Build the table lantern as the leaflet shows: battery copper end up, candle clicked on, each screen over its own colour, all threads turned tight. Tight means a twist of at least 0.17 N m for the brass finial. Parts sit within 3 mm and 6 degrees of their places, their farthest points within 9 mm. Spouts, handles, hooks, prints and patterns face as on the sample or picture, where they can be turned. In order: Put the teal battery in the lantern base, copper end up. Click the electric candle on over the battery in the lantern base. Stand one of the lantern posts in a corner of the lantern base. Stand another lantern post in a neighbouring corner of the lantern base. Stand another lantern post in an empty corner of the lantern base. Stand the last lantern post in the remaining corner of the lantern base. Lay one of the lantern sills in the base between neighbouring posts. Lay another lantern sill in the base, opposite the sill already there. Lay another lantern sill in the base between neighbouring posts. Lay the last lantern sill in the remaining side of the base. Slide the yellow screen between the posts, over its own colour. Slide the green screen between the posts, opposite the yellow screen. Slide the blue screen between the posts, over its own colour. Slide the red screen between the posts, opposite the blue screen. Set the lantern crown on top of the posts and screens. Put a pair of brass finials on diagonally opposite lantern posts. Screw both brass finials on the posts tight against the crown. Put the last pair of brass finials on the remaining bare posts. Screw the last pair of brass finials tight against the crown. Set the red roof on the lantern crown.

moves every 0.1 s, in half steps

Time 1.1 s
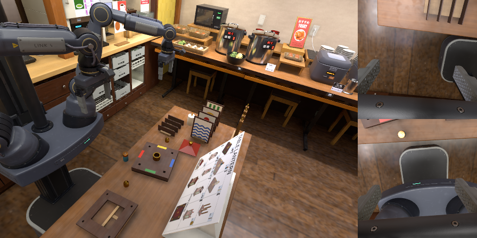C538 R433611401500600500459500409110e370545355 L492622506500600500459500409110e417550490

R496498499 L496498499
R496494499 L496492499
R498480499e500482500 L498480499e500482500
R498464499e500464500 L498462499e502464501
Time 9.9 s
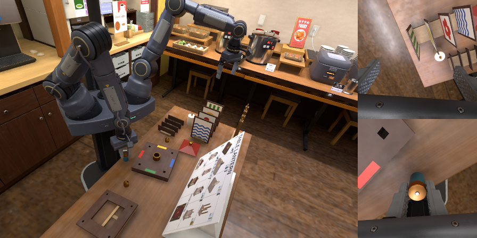C538 R455686406500600500419500441025e437551402 L573605489500600500421500438110e498533510

hold
R498486499
R504472499500498500500
R522462502500496500500
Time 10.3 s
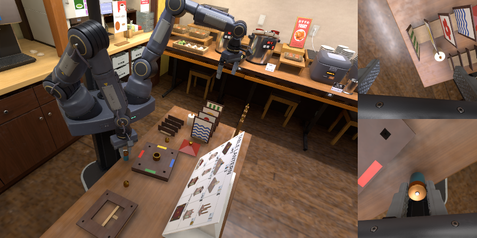C538 R455683406500600500419500441025e435549401 L573605489500600500421500438110e498533510

R545456503500494500500
R568454503500490500500
R580454502501490498500e490502483
R587458502501490498500e502510486
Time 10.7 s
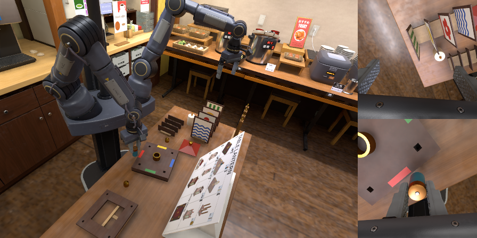C538 R469674407500600500423500436025e430547399 L573605489500600500421500438110e498533510

R589460503500490500500e513516491
R584466504500490500500e521518498
R577470501501490498500
R558478502
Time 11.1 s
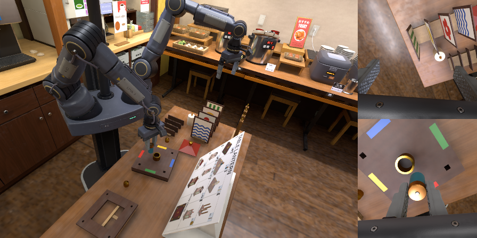C538 R487667407500600500428500431025e434551398 L573605489500600500421500438110e498533510

R537484502500496500500
R516492501
hold
hold
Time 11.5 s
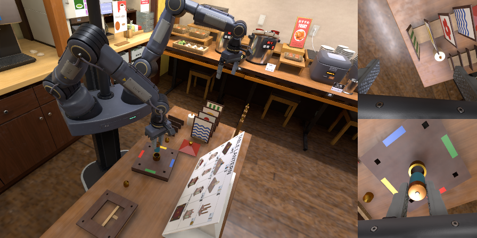C538 R492665407500600500429500429025e436552398 L573605489500600500421500438110e498533510

hold
hold
hold
R496498501
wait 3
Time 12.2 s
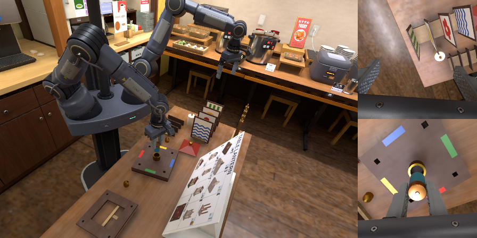C538 R492665407500600500429500429025e436552398 L573605489500600500421500438110e498533510

R498512499
R498524501499500498500
R498526501
R498520501
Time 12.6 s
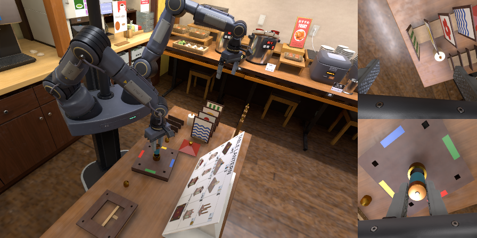C538 R492669407500600500429500429025e438554398 L573605489500600500421500438110e498533510

R498518499
R498520499
R498524501
R498526501
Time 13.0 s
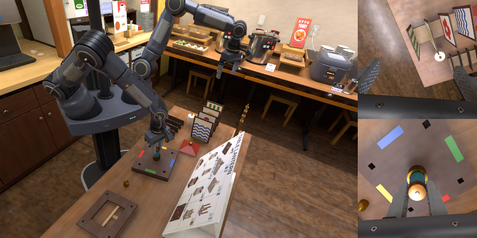C538 R492674407501600500429500429025e440556398 L573605489500600500421500438110e498533510

R498528499
R498526499
R496514499
R496504501
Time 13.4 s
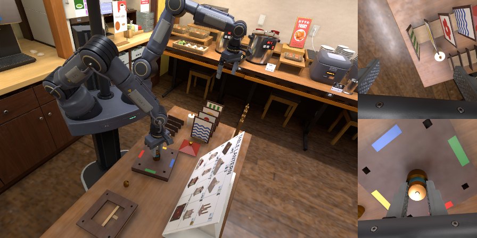C538 R492679407501600500429500429025e443559398 L573605489500600500421500438110e498533510

hold
R498500501
R498500501500498500517
hold
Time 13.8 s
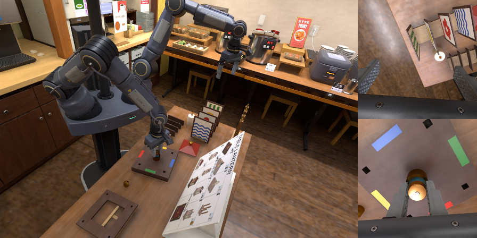C538 R492679407501600500430500429025e443559398 L573605489500600500421500438110e498533510

R498498501500500500500
hold
R498498499
hold
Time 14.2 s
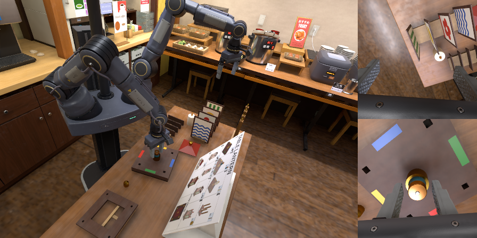C538 R492679407500600500429500429042e443559398 L573605489500600500421500438110e498533510

R498494499 L496500501500500500460
R498480499 L487512502500496500460
R496464501 L474528503500492500460
R491456502500496500500 L457548504500488500466
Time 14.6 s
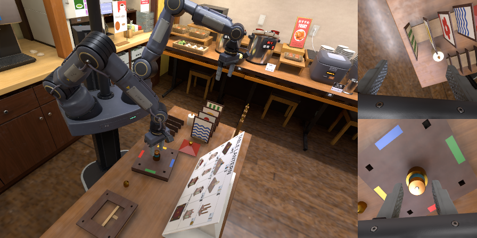C538 R492674407501600500430500429042e441557398 L570610489499600500424500435080e497533510

R483452501500492500500 L444564505501484498500
R464446502500486500500 L438576505501482498500
R445436503500482500500 L434584504500480500500
R428430504500476500500 L436586504500480500500
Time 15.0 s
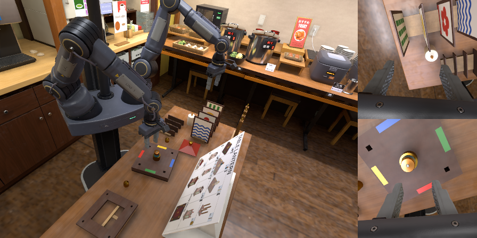C538 R483662407501600500438500421042e431549398 L557627490500600500433500425068e492531512

R420430504500474500500 L438588505500480500500
R417432505500474500500 L440588506500480500500
R415432505501474502500 L443590504500480500500
R415432505501472502500 L444590505498480499500
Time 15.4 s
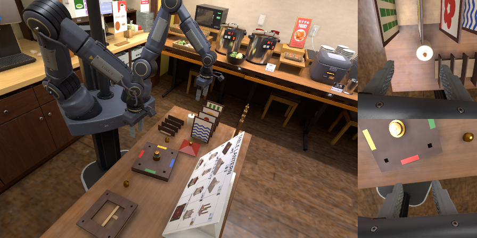C538 R466648409501600500455500411042e411538398 L545646491500600500445500417068e493532512

R415432505499472502500 L444592505498480499500
R413432506500472500500 L449590504500482500500
R415434505500474500500 L458580502500484500500
R413434504499474502500 L466562503500486500500
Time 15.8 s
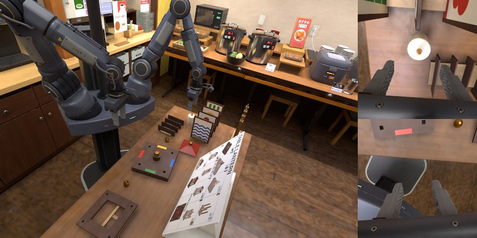C538 R449633409501600500473500404042e387531403 L536665492499600500456500410068e503535508

R415436505499474502500 L477540502501490498500
R419440506501474502500 L489518501
R426446506502476501500
R443458504500482500500 L498500501
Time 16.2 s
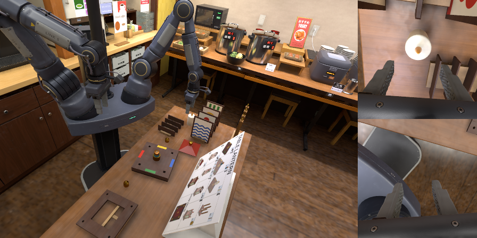C538 R432621411501600500491500400042e363530416 L534669492500600500459500409068e508538506

R460470503500488500500
R481484501
hold
hold
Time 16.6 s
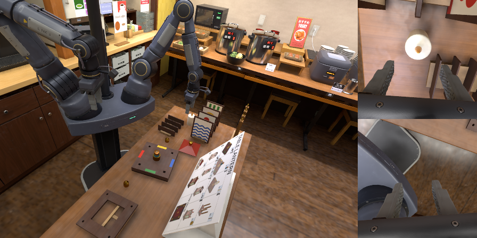C538 R429618411501600500495500400042e356531421 L534669492500600500459500409068e508538506

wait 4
L498498501
hold
hold
hold
L510508495
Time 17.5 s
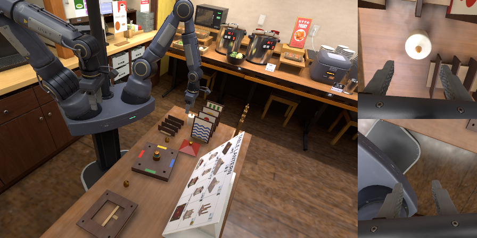C538 R429618411501600500495500400042e356531421 L533669492500600500459500409068e508537506

L519520491
R500500500 L524530490
L521534493
L512536495
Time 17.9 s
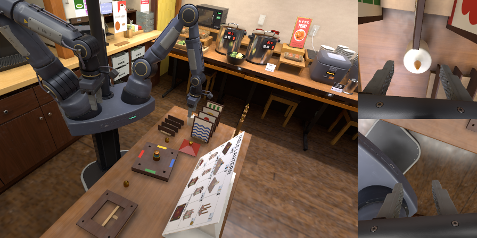C538 R429618411501600500495500400042e357531420 L538675490500600500459500409068e515542503

L501538498
L498540499
L499540502
L499536502
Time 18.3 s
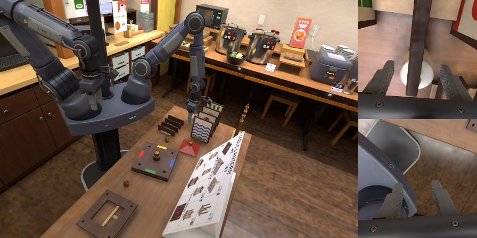C538 R429618411501600500495500400042e357531420 L539683490500600500459500409068e523549499

L498530501
L498516499
L498504501
hold
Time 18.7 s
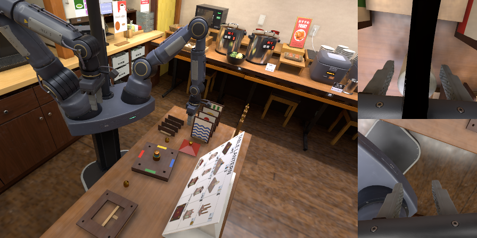C538 R429618411501600500495500400042e357531420 L539688490500600500459500409068e527552497

L498498501
L498498499500500500460
L498498499500500500460
L498500501500500500460
hold
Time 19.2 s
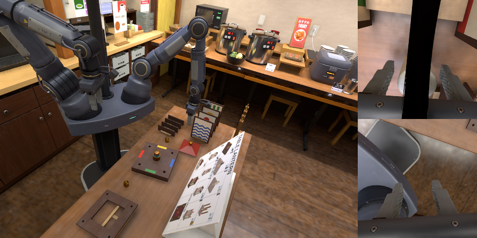C538 R429618411501600500495500400042e357531420 L538688490500600500459500409061e527552497

hold
L498498499500500500460
L498498499500500500490
L499498502500500500490
L499498502500500500490
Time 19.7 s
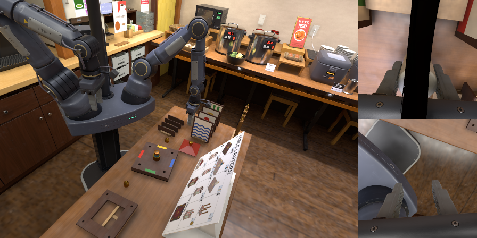C538 R429618411501600500495500400042e357531420 L538688490500600500459500409045e527552497

hold
hold
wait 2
L498482499
L495460496500498500500
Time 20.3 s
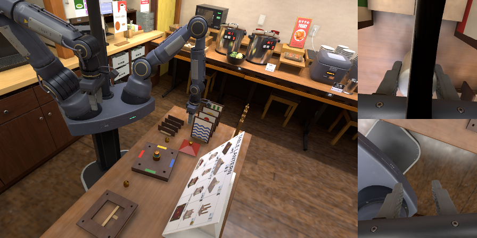C538 R429619411501600500495500400042e357531420 L539685490500600500459500409045e526551497

L487436486
L479424471500496500500
L467426449500496500500
L455438431500496500500
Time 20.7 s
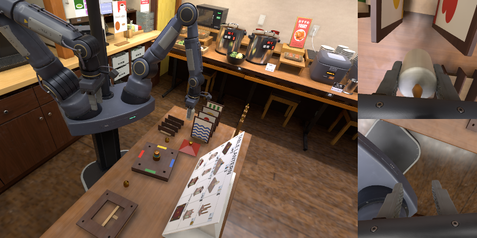C538 R429618411501600500495500400042e357531420 L533671482500600500462500408045e513540499

L449454418500496500500e456472485
L444468413500496500500
L443480411500494500500
L443488411
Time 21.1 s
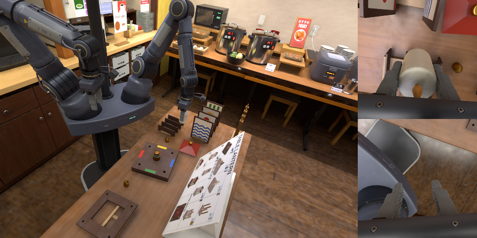C538 R429618411501600500495500400042e357531420 L522665464501600501465501406045e505535493

L443490409498496501500
L443492409498496501500
L442494406498494499500
L443494411500494500500
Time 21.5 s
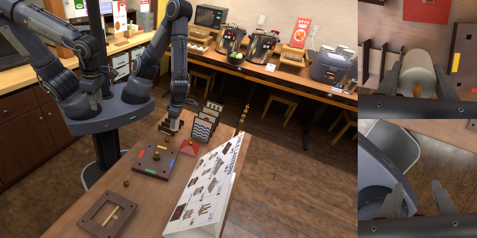C538 R429619411501600500495500400042e357531420 L510663444501600501468501405045e502535481

L443494409
L443496409498496501500
L443498411498494501500
L445498411
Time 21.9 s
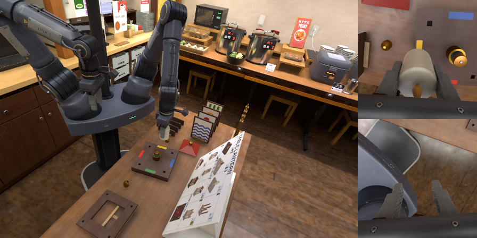C538 R429619411501600500495500400042e357531420 L498663424500600500472500404045e497537467

L447498416500496500500
L451498423500496500500
L461498441
L474498461498498499500
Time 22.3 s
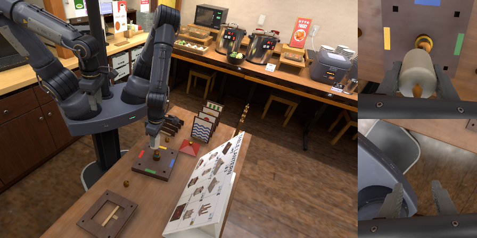C538 R429619410501600500495500400042e357531420 L488663409500600501474501404045e491540455

L487498482
L495498494
hold
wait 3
L501498504
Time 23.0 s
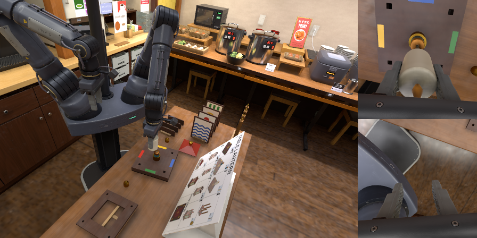C538 R429619411501600500495500400042e356531421 L487663408500600500474500403045e490541454

L503498505
hold
hold
hold
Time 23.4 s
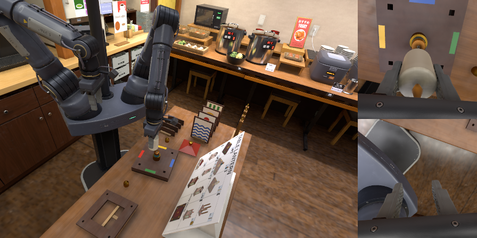C538 R429619411501600500495500400042e356531421 L488663408500600500474500403045e490541454

L511508499
L522516496501500502500
L520516495
L513510498500500500500
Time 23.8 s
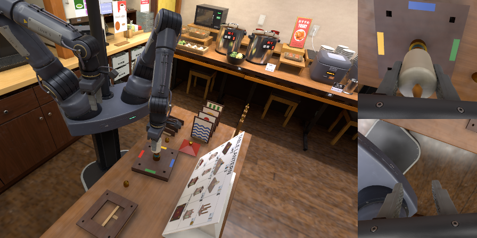C538 R429619410501600500495500400042e357531420 L491666407499600501474501403045e493543452

L506504500
L504504501
L502504501
L502506501
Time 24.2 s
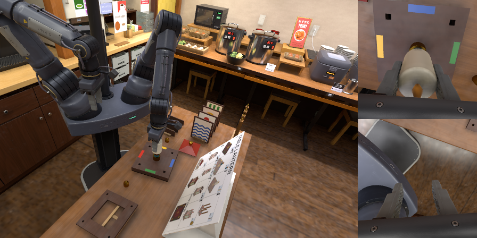C538 R429619411501600500495500400042e356531421 L492667407500600501474501403045e493544451

L502506501
L501506502
L499506502
L499506502
